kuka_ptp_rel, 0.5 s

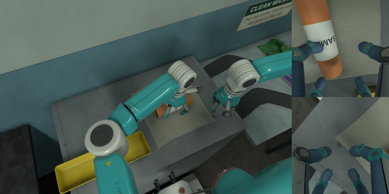R joints 77 57 -73 121 -90 85 -102, 373 -185 92, -2 1 -100, 100 2 -2, 41, tips 0 -28 123, 28 0 123, 0 27 123, -28 0 123. L joints 81 16 -65 78 -101 95 -71, 454 -14 87, 0 0 -100, -83 -55 0, 76, tips 0 44 123, 43 0 124, 0 -45 124, -44 0 123. Torso joints 495. Camera 176 240 771, 46 -22 -86, -41 -91 2

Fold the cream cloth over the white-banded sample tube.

R: PTP_REL {A1 -1.50, A2 -2.76, A3 -1.82, A4 -0.39, A5 -4.32, A6 -1.68, A7 2.18}
R: GRIP(41.9)
L: PTP_REL {A1 -6.20, A2 12.99, A3 -0.70, A4 26.26, A5 0.86, A6 0.55, A7 -11.92}
L: GRIP(47.0)
L: SET_thumb({thumb_x 0.0, thumb_y -14.9, thumb_z 0.1})
L: SET_index({index_x -9.7, index_y 0.0, index_z 0.2})
L: SET_middle({middle_x 0.0, middle_y 10.7, middle_z 0.0})
L: SET_ring({ring_x 9.5, ring_y 0.0, ring_z 0.1})
